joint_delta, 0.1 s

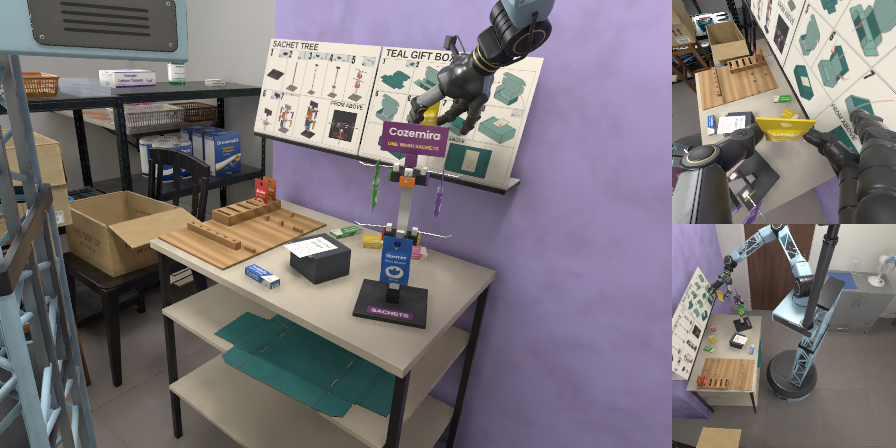R joints 42 70 57 100 -13 38 -2, 718 155 411, -6 71 -71, 100 10 1, 52, tips 0 -39 176, 30 94 177, 0 36 178, -30 95 177. Torso joints 824. Base. Camera 111 -694 552, 39 84 -37, 92 -39 7

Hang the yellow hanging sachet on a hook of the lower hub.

R488539504367477679409485t500506499i500500500m500492499r500500500 B500500500
